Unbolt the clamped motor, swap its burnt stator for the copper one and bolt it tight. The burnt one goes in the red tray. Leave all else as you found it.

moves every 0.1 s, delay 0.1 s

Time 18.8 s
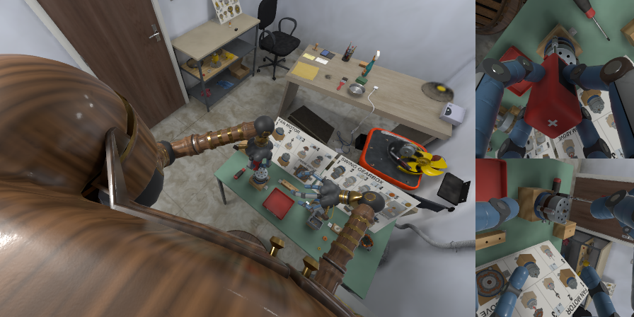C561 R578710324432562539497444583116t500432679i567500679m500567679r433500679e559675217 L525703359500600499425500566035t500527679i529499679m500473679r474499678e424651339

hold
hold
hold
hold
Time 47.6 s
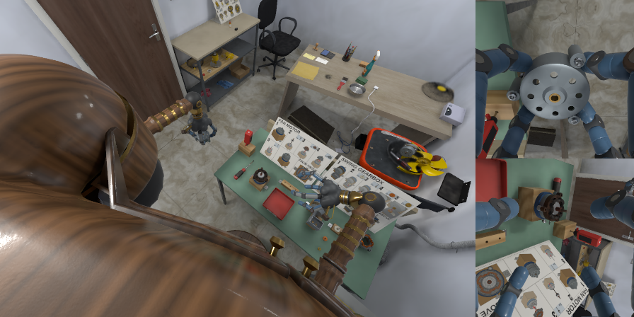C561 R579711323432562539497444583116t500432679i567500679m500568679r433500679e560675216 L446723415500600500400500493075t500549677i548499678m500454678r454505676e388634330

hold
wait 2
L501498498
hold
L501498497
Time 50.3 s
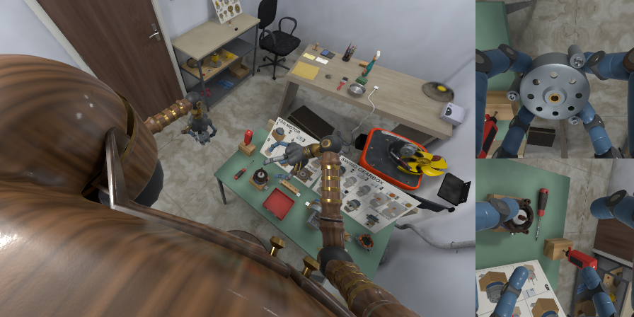C561 R545700357439578512482471594116t500432679i567500679m500568679r433500679e580668246 L446723415500600500400500493075t500549677i548499678m499454678r454505676e388634330

R473504508494501489500e518484529
R477507506494502489500e517483528
R482509503495502488500e516482527
R486510501496502488500e515482526
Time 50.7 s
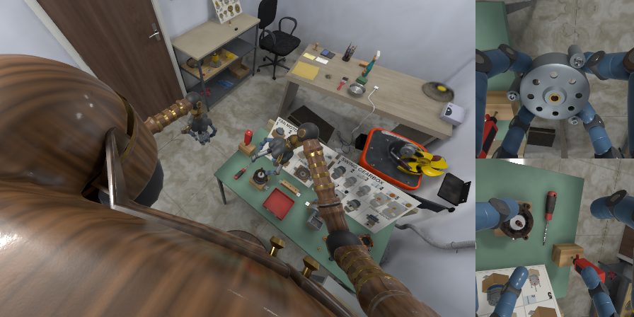C561 R534703361453588504480485597116t500432679i567500679m500568679r433500679e588661257 L446723415500600500400500493075t500549677i548499678m499454678r454505676e388634330

R490512500496503488500e514482525
R494514499497504488500e513481524 Li470502488m501527489r519490493
R498513498498504488500e512481522
R502513498499504488500e510482521
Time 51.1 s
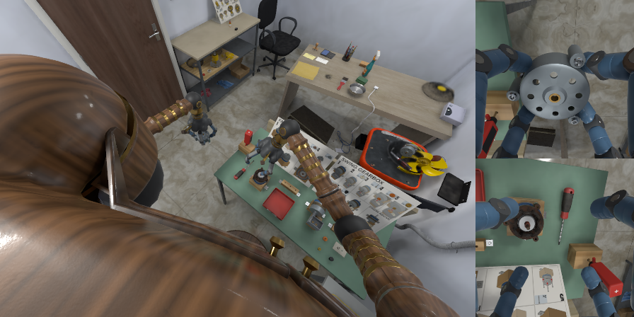C561 R529710362474596499483496598116t500432679i567500679m500568679r433500679e595652269 L447723415500600500400500493075t500549677i548499678m500454678r454505676e388634330

R505513498499504489500e508483520
R507511498500503490500e507484518
R508510498500503491500e506486515
R508509498500503493500e505488513
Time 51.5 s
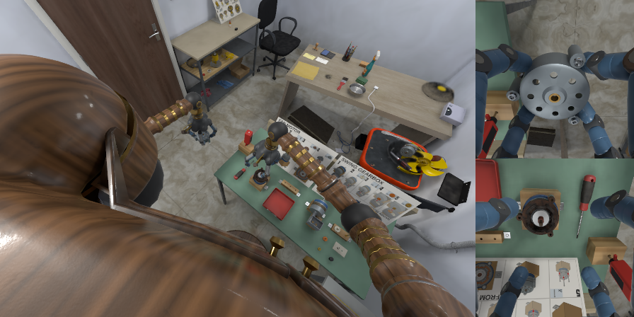C561 R532715362488599499488499599116t500432679i567500679m500568679r433500679e598647275 L447723415500600500400500493075t500549677i548499678m500454678r454505676e388634329

R508507498500502494500e504489512
R507504498501502495500e502491510
R505503499501502497500e501493507
R503502499500501498500
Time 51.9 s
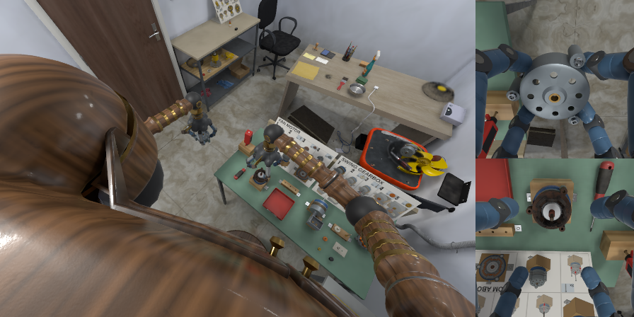C561 R535719361498600500492500600116t500432679i567500679m500568679r433500679e601643279 L447723415500600500400500493075t500549677i548499678m500454678r454505676e388634329

hold
hold
R500506498
R500515498
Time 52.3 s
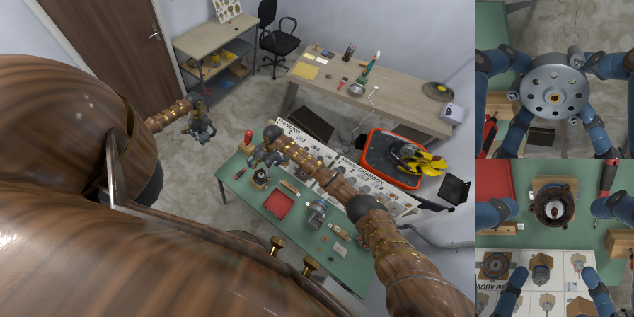C561 R536720362500600500493500600116t500432679i567500679m500568679r433500679e601642280 L447723415500600500400500493075t500549677i548499678m500454678r454505676e388634329

R500522497
R501525497
R500522498
R501515498
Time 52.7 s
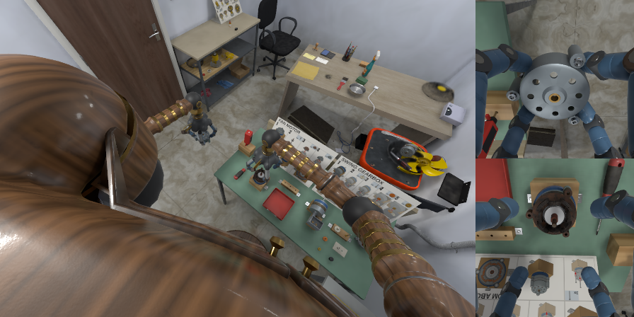C561 R536729361500600499492501600116t500432679i567500679m500568679r433500679e598644278 L447723415500600500400500493075t500549677i548499678m500454678r454505676e388634329

R501507498
hold
hold
hold
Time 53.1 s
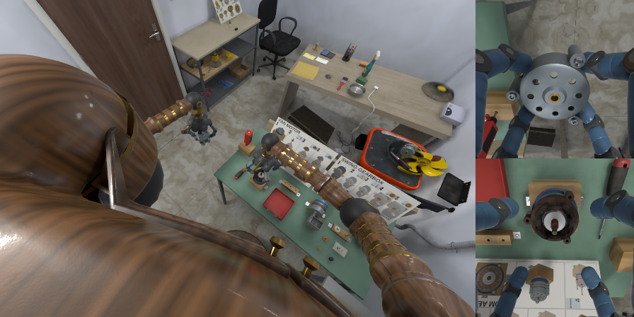C561 R536733361500600500492500600116t500432679i567500679m500568679r433500679e597645278 L447723415500600500400500493075t500549677i548499678m500454678r454505676e388634329

R501508499
R501518499e495500503
R500527498e492501503
R501530499501500500500
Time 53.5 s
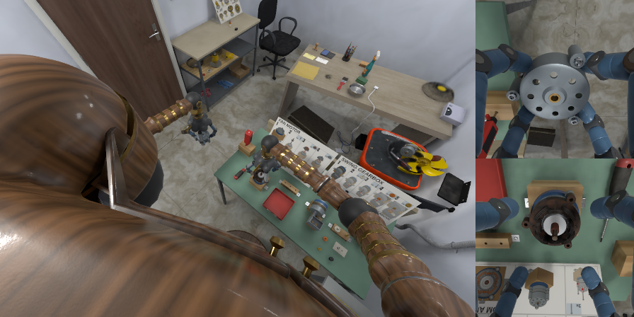C561 R536739362500600500492500600116t500432679i567500679m500568679r433500679e596646278 L447723415500600500400500493075t500549677i548499678m500454678r454505676e388634330

R501528498
R501523498
R501519498
R501515499
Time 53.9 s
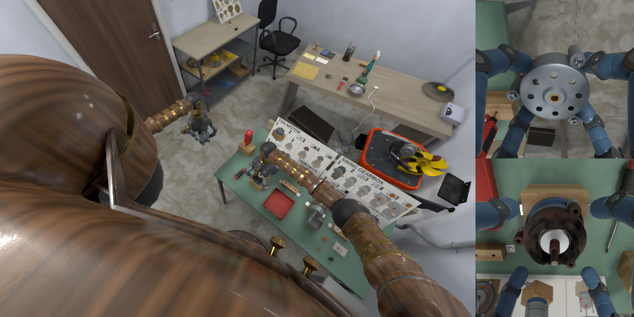C561 R536751361500600500492500600116t500432679i567500679m500568679r433500679e591648278 L447723415500600500400500493075t500549677i548499678m500454678r454505676e388634329

R500508498
R500501498
hold
Rt500503500i497500500m500497500r503500500
Rt500505500i495500500m500495500r505500500 Li470501488m500527489r519489493
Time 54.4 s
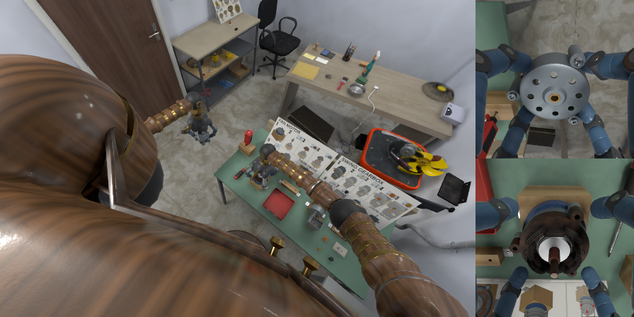C561 R536754362500600500492500600116t500432679i567500679m500568679r433500679e589648278 L447723415500600500400500493075t500549677i548499678m500454678r454505676e388634329

Rt500505500i495500500m500495500r505500500
Rt500505500i495500500m500495500r505500500
Rt500505500i495500500m500495500r505500500
Rt500505500i495500500m500495500r505500500
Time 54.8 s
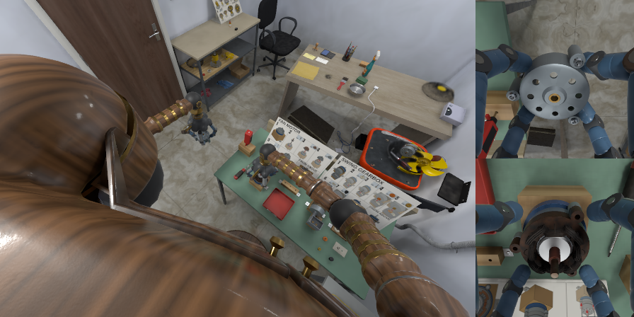C561 R536754362500600500492500600104t500438679i562500679m500562679r438500679e589648278 L447723415500600500400500493075t500548677i548499678m500454678r454505676e388634330

Rt500505500i495500500m500495500r505500500
Rt500506500i495500500m500495500r505500500
Rt500506500i495500500m500495500r505500500
Rt500506500i495500500m500495500r505500500
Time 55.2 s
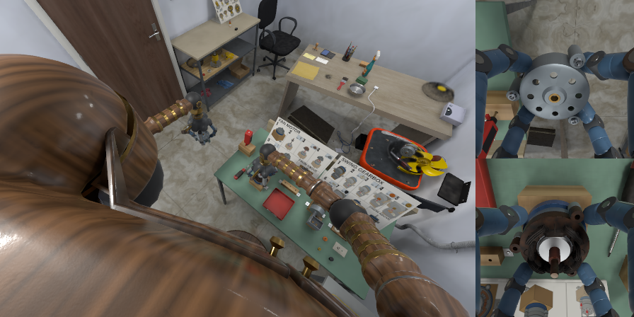C561 R536754362500600500492500600090t500446679i556500679m500556679r445500679e589648278 L447723415500600500400500493075t500548677i548499678m500454678r454505676e388634330

Rt500506500i500499500m500499500r505500500
Rt500506500i501500500m500501500r505500500
Rt500501500r505500500
Rr505500500
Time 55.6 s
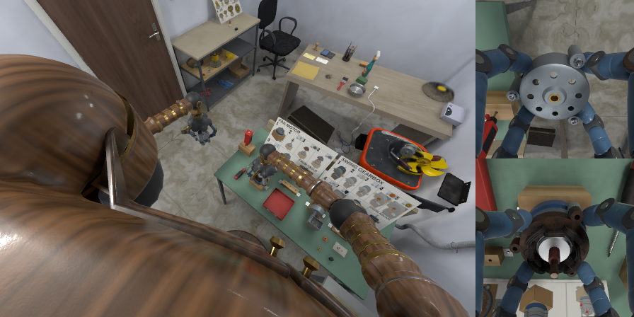C561 R536754362500600500492500600085t500451680i555501679m500556679r451500679e589648278 L447723415500600500400500493075t500548677i548499678m500454678r454505676e388634330

Rt500502499i498499500m500499500r501500500
Rt500511497i487499497m499487497r511500497
Rt500519494i476499493m499476493r522500492
Rt500523491i471499489m499470489r530500487
Rt500522491i477496491m497477492
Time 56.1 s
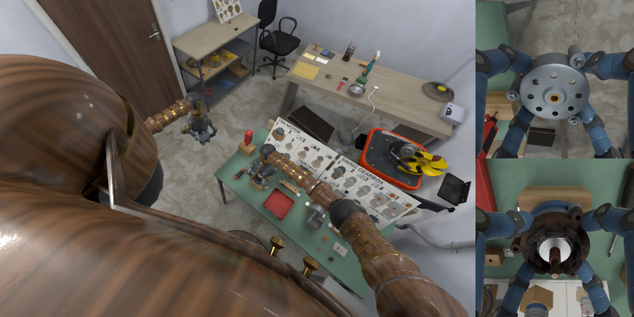C561 R536754361500600500492500600076t500453679i548503678m502548677r453500679e589648278 L447723415500600500400500493075t500548677i548499678m500454678r454505676e388634330

Ri478495492m496478492r529499488
hold
Rt500521492i478494492m495478492r529498488
hold
Ri478493492m494478492
hold
hold
Ri478492492m493478493r529498488
hold
R500497498i478491493m492479493r530498488
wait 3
R501492499i479490492m491480493r530498487
R501486499
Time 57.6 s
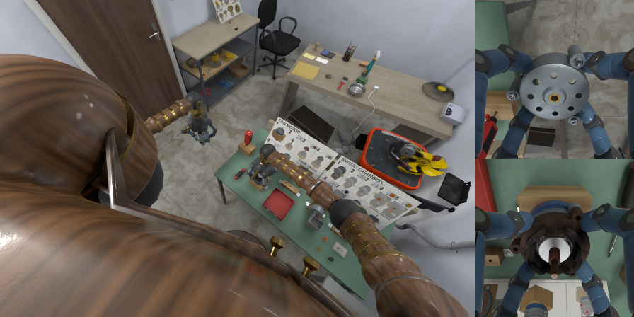C561 R536754361500600500492500600075t500453679i548503678m502548677r453500678e589648278 L447723414500600500400500493075t500548677i548499678m500454678r454505676e388634329

R501484498
R500484498i480489493r530498488e505495504
R500483498m490481494e506494505
R501479499
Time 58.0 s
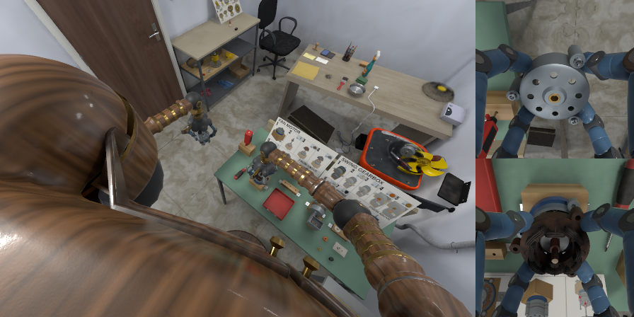C561 R536747361500600500492500600075t500453679i548502678m502548677r453500678e593647277 L447723414500600500400500493075t500548677i548499678m500454678r454505676e388634329

R500472499
R501465497i480488493m490482494
R508465488
R517470476i481487493e524500483
